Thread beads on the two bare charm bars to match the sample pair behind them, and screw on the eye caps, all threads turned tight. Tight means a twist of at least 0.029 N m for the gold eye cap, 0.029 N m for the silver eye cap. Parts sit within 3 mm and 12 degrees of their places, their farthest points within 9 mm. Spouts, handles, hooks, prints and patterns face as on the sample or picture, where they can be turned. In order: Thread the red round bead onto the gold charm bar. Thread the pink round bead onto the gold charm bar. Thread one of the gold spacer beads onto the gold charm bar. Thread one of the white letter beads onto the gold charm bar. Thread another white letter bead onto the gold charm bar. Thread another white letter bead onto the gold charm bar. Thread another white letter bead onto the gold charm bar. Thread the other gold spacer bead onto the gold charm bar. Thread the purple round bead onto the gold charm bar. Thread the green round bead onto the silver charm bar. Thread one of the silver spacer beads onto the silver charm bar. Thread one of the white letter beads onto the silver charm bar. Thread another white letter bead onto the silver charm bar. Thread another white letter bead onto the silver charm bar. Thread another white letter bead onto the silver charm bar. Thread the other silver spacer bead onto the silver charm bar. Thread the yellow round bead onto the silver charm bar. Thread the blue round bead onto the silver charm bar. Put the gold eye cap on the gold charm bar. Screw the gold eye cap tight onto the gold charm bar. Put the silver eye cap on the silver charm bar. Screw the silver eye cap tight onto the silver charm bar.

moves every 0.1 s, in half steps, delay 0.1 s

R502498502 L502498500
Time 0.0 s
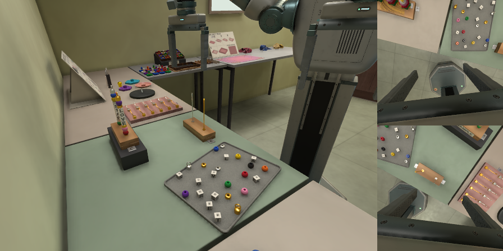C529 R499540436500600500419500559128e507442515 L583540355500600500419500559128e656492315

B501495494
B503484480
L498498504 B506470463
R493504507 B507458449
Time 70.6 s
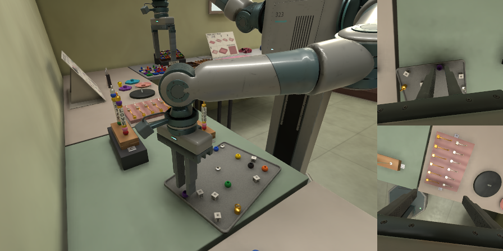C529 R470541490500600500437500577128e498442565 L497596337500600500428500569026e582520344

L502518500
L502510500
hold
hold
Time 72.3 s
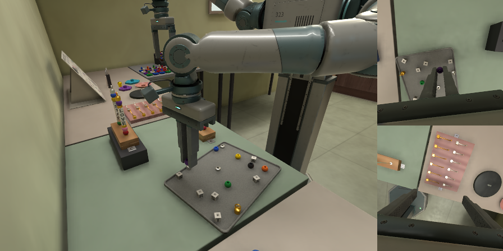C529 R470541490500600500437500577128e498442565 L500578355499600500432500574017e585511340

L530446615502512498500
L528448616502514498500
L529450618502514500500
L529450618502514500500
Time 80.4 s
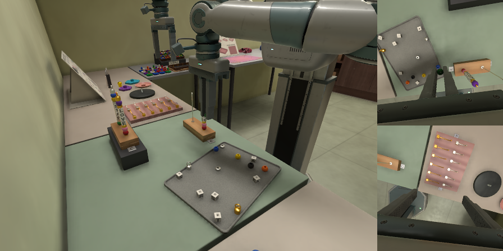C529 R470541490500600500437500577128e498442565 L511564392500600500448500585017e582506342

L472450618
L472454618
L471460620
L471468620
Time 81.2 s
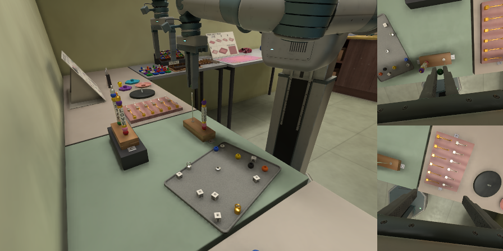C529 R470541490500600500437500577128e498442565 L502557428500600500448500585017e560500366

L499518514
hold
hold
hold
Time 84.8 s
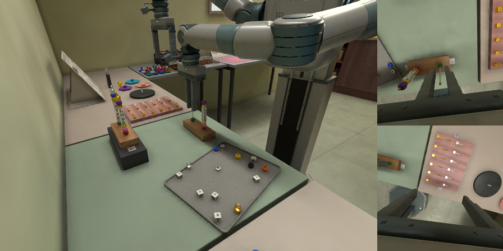C529 R470541490500600500437500577128e498442565 L501574429500600500448500585026e560509367

L505382491
L510404477
L516442446
L525478417
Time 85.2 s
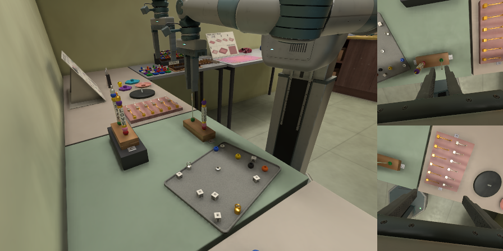C529 R470541490500600500437500577128e498442565 L503556423500600500448500585026e562499364

L533512394
L536532382
L535546380
L534552382
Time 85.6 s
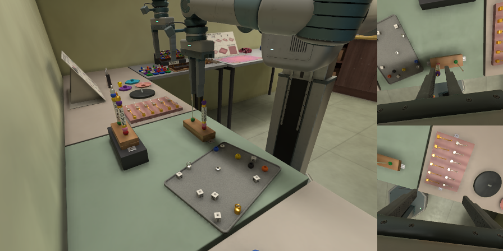C529 R470541490500600500437500577128e498442565 L508561403500600501448499585026e573502350

L534556384
L534556384
L534558384
L534560386
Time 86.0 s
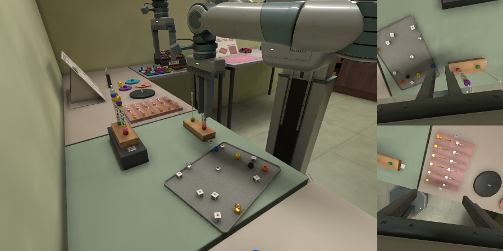C529 R470541490500600500437500577128e498442565 L514572383500600501448499586026e585508339

L532566388
L531572394
L526574409
L523574429
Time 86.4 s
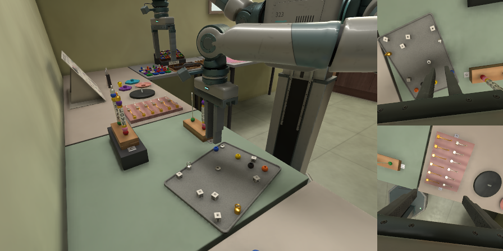C529 R470541490500600500437500577128e498442565 L518583367500600501448499585026e596514332

L515562454
L509546475
L505524491
L504510498
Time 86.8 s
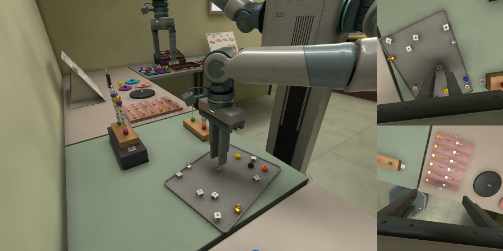C529 R470541490500600500437500577128e498443565 L520592360500600501448500585026e600519331

hold
hold
L502510500
L502520500
L502530500
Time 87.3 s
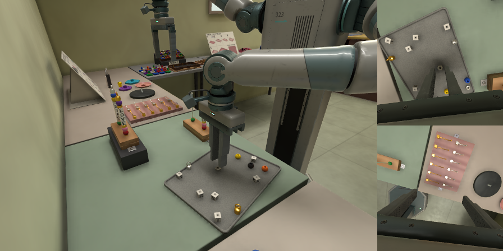C529 R470541490500600500437500577128e498442565 L520594360500600500448500585026e600520332

L502530500
L502526500
L502518500
L502510500
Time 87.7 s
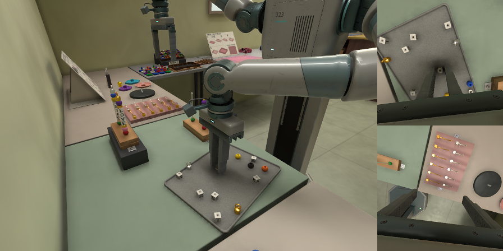C529 R470541490500600500437500577128e498442565 L520599360500600500448500585026e600522332

hold
hold
hold
L502498500500500500485
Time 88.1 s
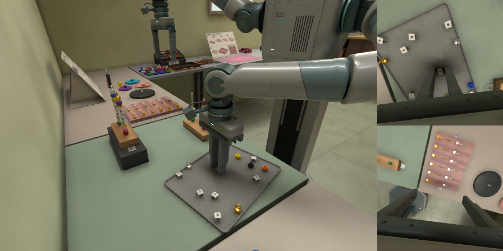C529 R470541490500600500437500577128e498442565 L520600360500600500448500585026e600523332

hold
hold
hold
L502484500
L502460500
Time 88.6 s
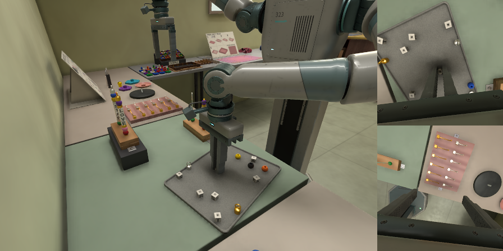C529 R470541490500600500437500577128e498442565 L520600360500600500448500585014e600523332

L499432514
L494410539
L487402568
L477404589
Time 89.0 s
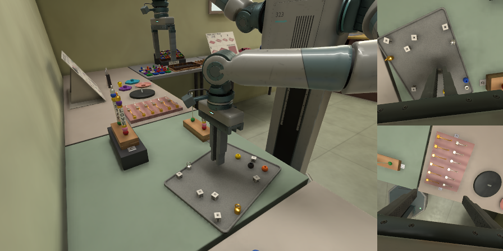C529 R471540490500600500437500577128e498442565 L519588364500600500448500585014e597516332

L475412603
L474422613500500500500
L472428618
L473432620
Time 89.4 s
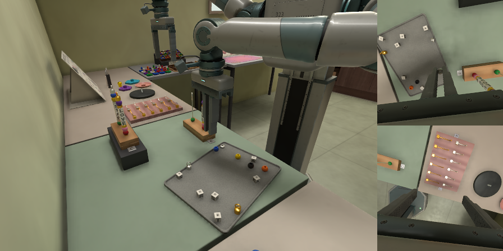C529 R470541490500600500437500577128e498442565 L513572385500600500448500585014e585509339

L473434620
L471436620
L471438622
L469442624
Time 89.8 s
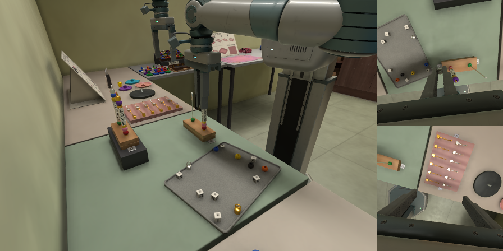C529 R470541490500600500437500577128e498442565 L508562403500600500448500585014e572502351

L473458622
L474478611
L481500588
L488518556
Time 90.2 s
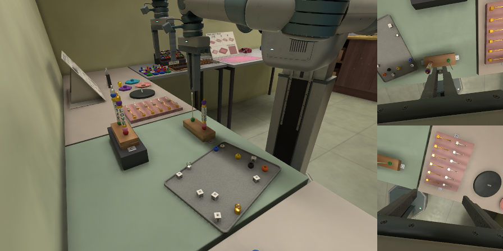C529 R470541490500600500437500577128e498442565 L503556424500600500448500585014e561499365

L497524526
L501516508
hold
hold
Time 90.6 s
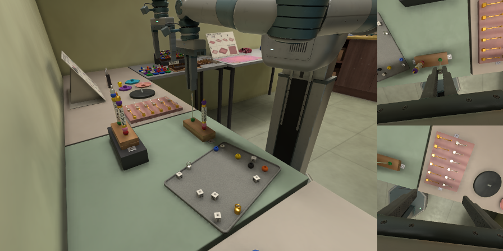C529 R470541490500600500437500577128e498442565 L502559429500600500448500585014e560500367

hold
L502504500
L502512500
L504518498
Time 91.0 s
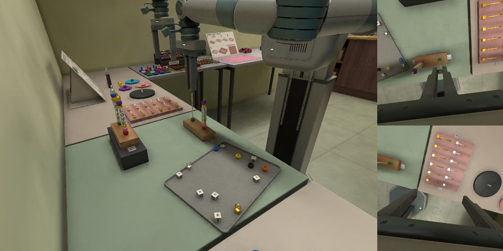C529 R470541490500600500437500577128e498442565 L501560429500600500448500585014e560501367

L504522500
L504540500
L504564500
L502592500
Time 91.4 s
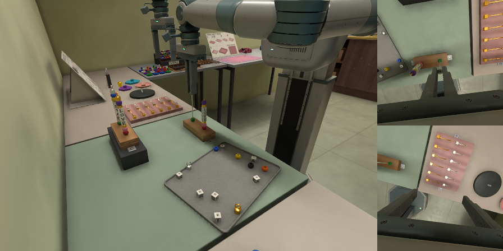C529 R470541490500600500437500577128e498442565 L502567429500600500448500585014e560505367

L502608500
L502602500
L504586500e507562505
L504556500
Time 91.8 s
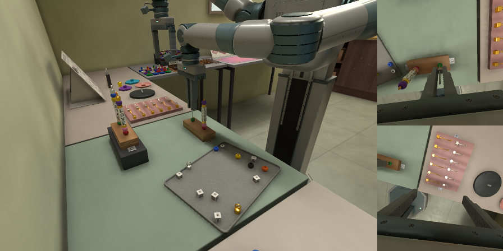C529 R470541490500600500437500577128e498442565 L501583429500600500448500585014e561516367

L504534500500500502512
hold
hold
L502500500500500500500
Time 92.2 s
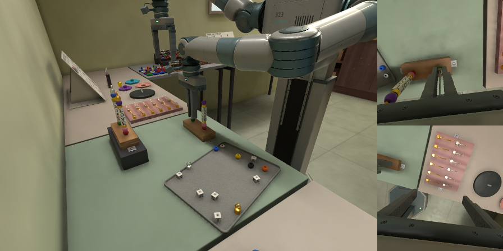C529 R470541490500600500437500577128e498442565 L501589429500600500448500585021e561519367

hold
hold
hold
hold
L504470500
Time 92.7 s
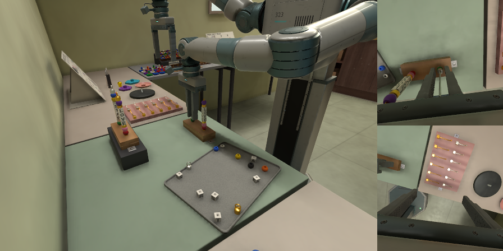C529 R470541490500600500437500577128e498442565 L501589429500600500448500585026e561519368

L502438500
L502402500
L502380500
L504374502
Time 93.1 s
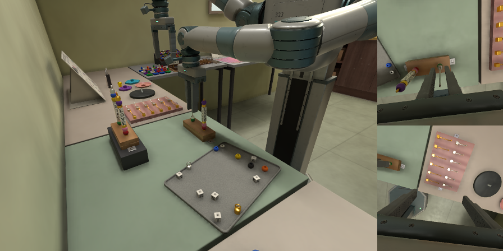C529 R470541490500600500437500577128e498442565 L501576429500600500448500585026e560511367

L504380498
L504406477
L505438451500502500500
L505476417
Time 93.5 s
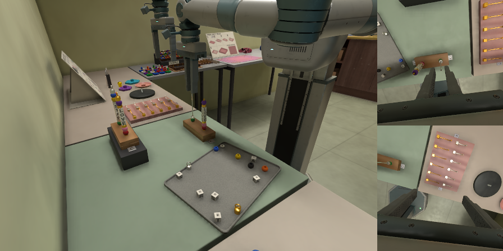C529 R470541490500600500437500577128e498442565 L502558424499600500449500586026e561500365

L508506390500504500500
L509526374500506500500
L508536370500506500500
L508538370500506500500
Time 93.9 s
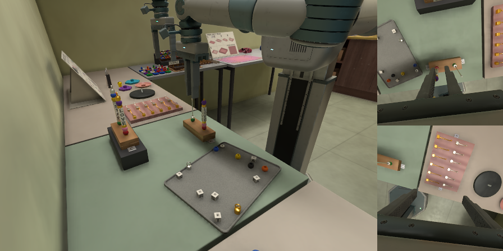C529 R470541490500600500437500577128e498442565 L502561405500600501451499587026e570502353

L508540370500506500500
L508538368498508500500
L508538368498508500500
L508538368498506500500
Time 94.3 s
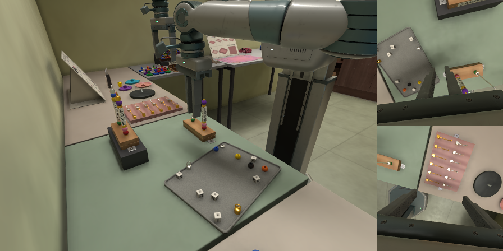C529 R470541490500600500437500577128e498442565 L503569380500600501455499589026e580506344

L510540368500506500500
L510540368500506500500
L508542370498506500500
L507548375498506502500
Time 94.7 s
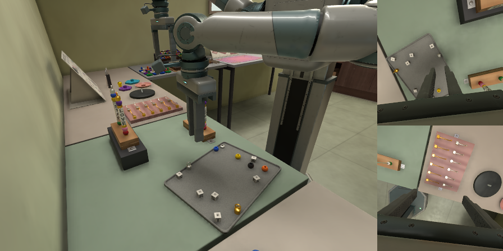C529 R470541490500600500437500577128e498442565 L504577357500600501458500591026e587509338

L507554381498506502500
L507560393
L507564415498504500500
L506558445
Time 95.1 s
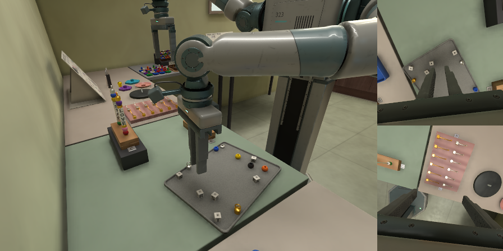C529 R470541490500600500437500577128e498443565 L505586340500600501461499592026e591514336

L505544471
L503526490
hold
hold
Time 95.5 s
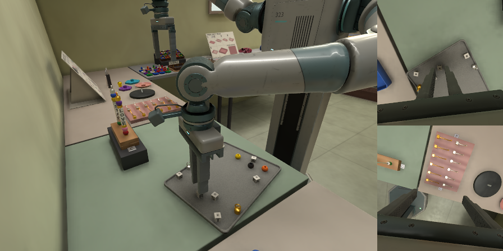C529 R470541490500600500437500577128e498443565 L505592337500600500461500592026e591517337

L502498500
hold
L502500500
L502508500
L502520500
L502528500
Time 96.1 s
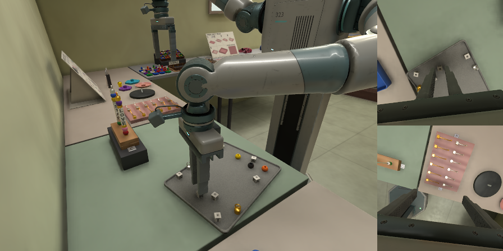C529 R470541490500600500437500577128e498442565 L505593337500600500461500592026e591518337

L502530500
L504526500
L504520500
hold
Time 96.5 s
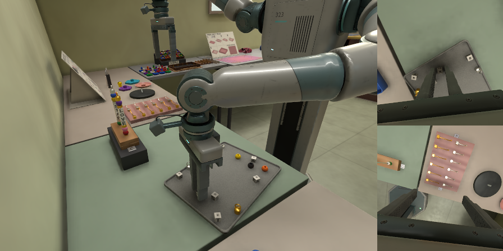C529 R470541490500600500437500577128e498442565 L505599336500600500461500592026e590520338

hold
hold
L502498500500500500484
hold
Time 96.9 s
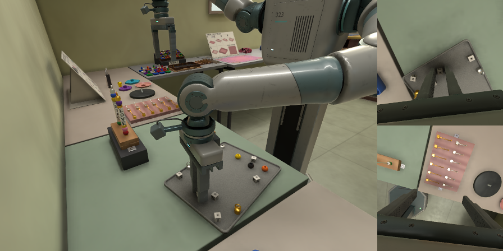C529 R470541490500600500437500577128e498442565 L505600336500600500461500592014e590521338

hold
hold
L504486502
L504464502
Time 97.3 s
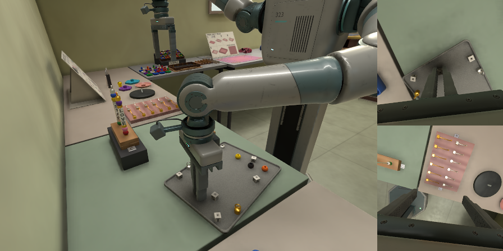C529 R470541490500600500437500577128e498443565 L505599336500600500461500592014e590520338

L501438514
L500418536500498500500
L501414564502496500500
L500420591
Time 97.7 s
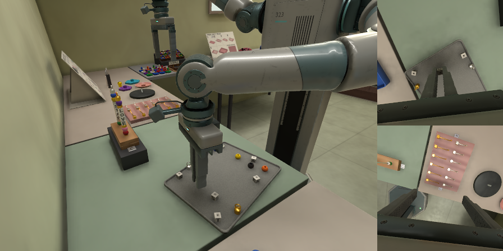C529 R470541490500600500437500577128e498442565 L505587342500600500460500592014e590514336

L499432609502496500500
L499442619500494500500
L499448623500494500500
L499452625502494500500
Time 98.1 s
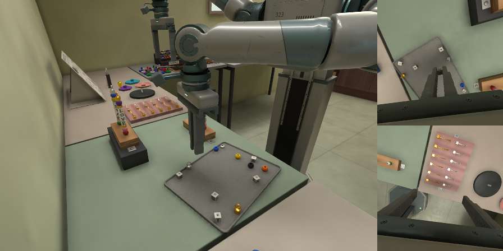C529 R470541490500600500437500577128e498442565 L504575364499600499457500590014e587509338

L497454625502494500500
L497458625502494498500
L497458627502494500500
L497456627500494500500
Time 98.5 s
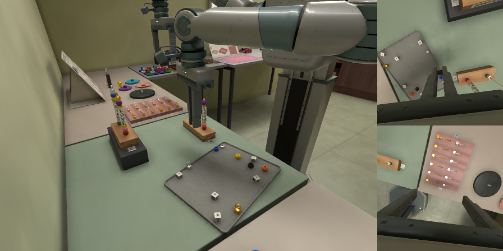C529 R470541490500600500437500577128e498442565 L503569383500600500454500589014e579506344

L499456625500494500500
L499456627500494500500
L499458625502494500500
L497458625502494500500
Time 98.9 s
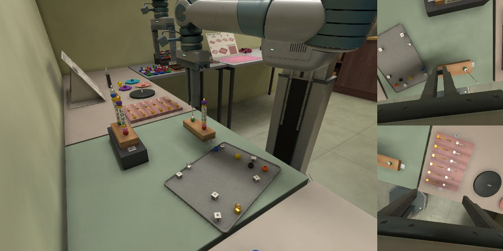C529 R470541490500600500437500577128e498442565 L502562406500600500451500587014e570502354

L499464619502494500500
L500474611
L499488587e462500554
L500506558e474514539
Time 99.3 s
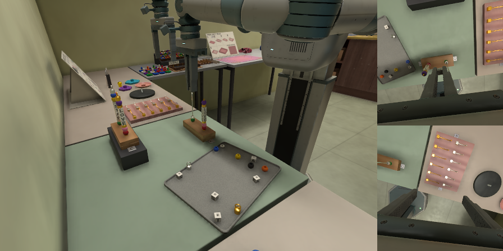C529 R470541490500600500437500577128e498442565 L502557425500600500449500586014e561499365

L501514530
hold
hold
hold
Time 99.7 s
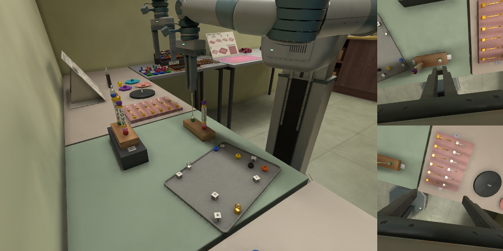C529 R470540490500600500437500577128e498443565 L501559429500600500449500586014e560501367

hold
L504504500
L504508498
L504512498
L502514498
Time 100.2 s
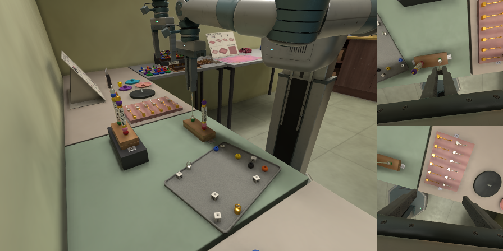C529 R470541490500600500437500577128e498443565 L501560429500600500449500586014e560502367

L502514500
L502512500
L504508500
hold
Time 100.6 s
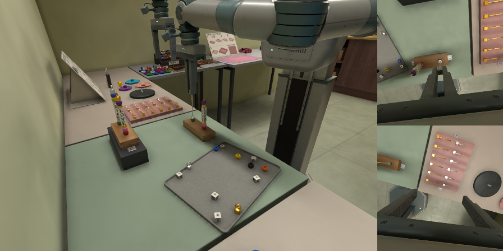C529 R470541490500600500437500577128e498443565 L501563429500600500449500586014e560504367

hold
L502498500
hold
L502502500
L502524500
L504552500
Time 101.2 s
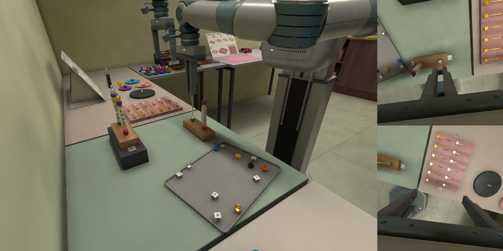C529 R470541490500600500437500577128e498443565 L501564429500600500449500586014e560504367

L504580500
L504598500
L502592500
L504576500
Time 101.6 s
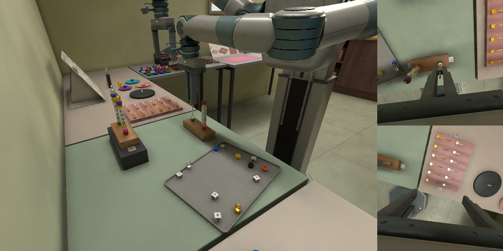C529 R470541490500600500437500577128e498443565 L501578429500600500449500586014e561513367

L504548500
L502528500500498502512
L502512500
hold
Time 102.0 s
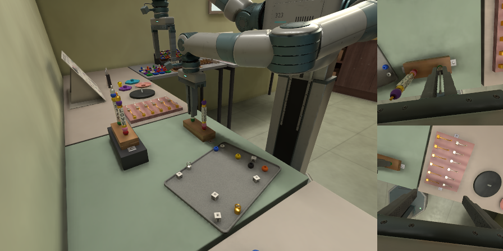C529 R470541490500600500437500577128e498443565 L501587429500600501448499585026e561518367

hold
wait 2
L504472500
L504442500
L502406500
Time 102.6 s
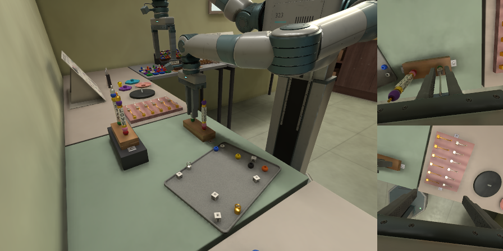C529 R470541490500600500437500577128e498443565 L501583428500600500448499585026e561515367

L502384502
L504378500
L508384495500500500493
L524408475500496500500
